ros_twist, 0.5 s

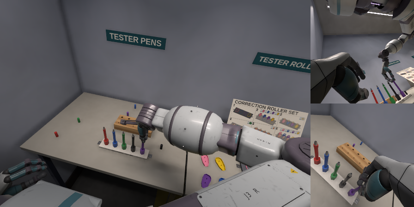R 570 -177 984, -11 -1 -99, 98 19 -11, 0, tips 19 50 152, 34 70 154, 9 70 154. L 292 177 966, 78 -57 -26, -21 15 -97, 30, tips 22 -33 154, 30 -83 155, 6 -84 154. Base. Camera 74 -304 1598, 79 13 -60, 23 -97 8

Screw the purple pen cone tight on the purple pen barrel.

right_twist: {linear: {x: 0.002, y: 0.006, z: 0.001}, angular: {x: 0.01, y: -0.01, z: -1.66}}
right_gripper: {position: 0.000}
right_thumb: {thumb_x: 0.001, thumb_y: 0.003, thumb_z: -0.001}
right_index: {index_x: 0.000, index_y: 0.000, index_z: 0.000}
right_middle: {middle_x: 0.000, middle_y: 0.000, middle_z: 0.000}
left_twist: {linear: {x: 0.000, y: 0.000, z: 0.000}, angular: {x: 0.00, y: 0.00, z: 0.00}}
left_gripper: {position: 0.030}
left_thumb: {thumb_x: 0.000, thumb_y: 0.000, thumb_z: 0.000}
left_index: {index_x: 0.000, index_y: 0.000, index_z: 0.000}
left_middle: {middle_x: 0.000, middle_y: 0.000, middle_z: 0.000}
cmd_vel: {linear: {x: 0.000, y: 0.000}, angular: {z: 0.000}}
